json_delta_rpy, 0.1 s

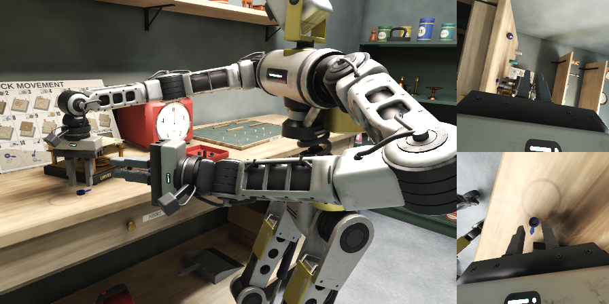R 594 -139 36, 0 0 -100, 95 -31 0, 34. L 485 171 171, 86 -50 0, 0 0 100, 12. Base. Camera 463 780 370, -28 -92 -27, -96 28 3

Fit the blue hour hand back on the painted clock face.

{"right": {"position": {"x": 2.2, "y": 0.3, "z": -6.0}}}
